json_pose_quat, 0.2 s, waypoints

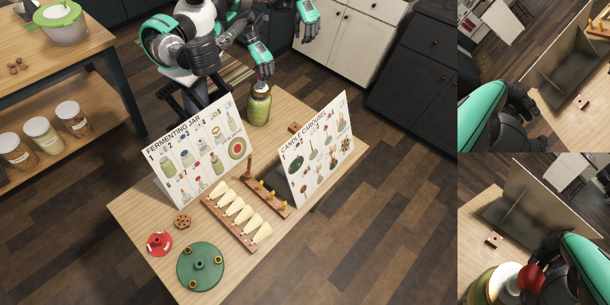R 356 1 278, 0 -1 -100, 97 -26 1, 36, tips 14 23 124, 21 72 125, 4 74 125, -12 69 122, -28 71 109. L 438 154 383, 0 0 -100, -87 50 0, 29, tips 15 -25 124, 21 -68 125, 4 -69 125, -12 -69 121, -27 -71 109. Base. Camera 729 -860 1040, -30 48 -82, 85 53 -1
{"right": {"position": [0.356, 0.001, 0.278], "rotation": [0.005, 0.792, 0.610, -0.001], "gripper": 0.036, "thumb": [0.014, 0.023, 0.124], "index": [0.021, 0.072, 0.125], "middle": [0.004, 0.074, 0.125], "ring": [-0.012, 0.069, 0.122], "little": [-0.028, 0.071, 0.109]}, "left": {"position": [0.438, 0.154, 0.383], "rotation": [0.002, -0.501, 0.866, -0.001], "gripper": 0.029, "thumb": [0.015, -0.025, 0.124], "index": [0.021, -0.068, 0.125], "middle": [0.004, -0.069, 0.125], "ring": [-0.012, -0.069, 0.121], "little": [-0.027, -0.071, 0.109]}, "base": [0.000, 0.000, 0.000]}

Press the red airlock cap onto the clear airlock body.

{"right": {"position": [0.357, 0.000, 0.268], "rotation": [0.004, 0.792, 0.610, -0.005], "gripper": 0.020, "thumb": [0.018, 0.056, 0.112], "index": [0.020, 0.052, 0.119], "middle": [0.004, 0.064, 0.122], "ring": [-0.012, 0.068, 0.122], "little": [-0.027, 0.071, 0.109]}, "left": {"position": [0.439, 0.154, 0.383], "index": [0.021, -0.069, 0.125], "middle": [0.004, -0.070, 0.125]}}
